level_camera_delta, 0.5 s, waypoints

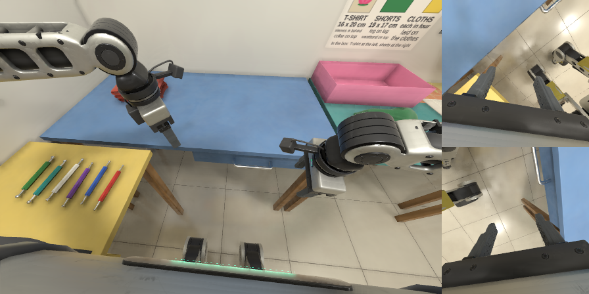R 216 365 176, 3 98 17, 17 -17 97, 70. L -137 290 273, 12 99 8, 54 0 -84, 70. Base. Head 5 52. Camera 1226, 0 79 62, 100 0 0

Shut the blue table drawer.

done
